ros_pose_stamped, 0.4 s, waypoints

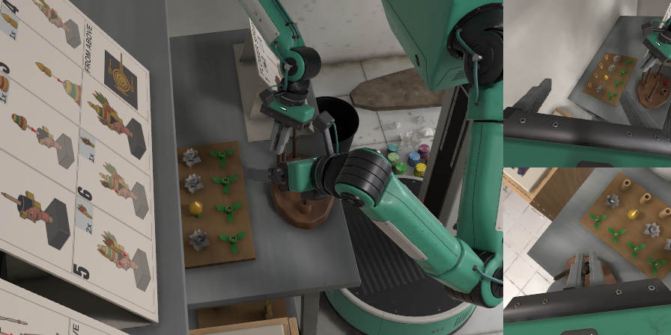R 460 63 271, 37 31 -88, 64 -77 0, 8. L 532 309 522, 48 -69 -55, -86 -25 -44, 110. Camera 728 1007 1467, -13 -60 -79, -96 27 -5
right_pose: {position: {x: 0.4603, y: 0.0635, z: 0.2711}, orientation: {x: -0.911, y: -0.330, z: -0.232, w: 0.084}}
right_gripper: {position: 0.0082}
left_pose: {position: {x: 0.5318, y: 0.3089, z: 0.5219}, orientation: {x: 0.640, y: -0.604, z: 0.464, w: 0.099}}
left_gripper: {position: 0.1100}

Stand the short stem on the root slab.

right_pose: {position: {x: 0.3718, y: 0.0566, z: 0.2355}, orientation: {x: -0.894, y: -0.374, z: -0.227, w: 0.095}}
right_gripper: {position: 0.0002}
left_pose: {position: {x: 0.5324, y: 0.3090, z: 0.5220}, orientation: {x: 0.640, y: -0.604, z: 0.464, w: 0.098}}
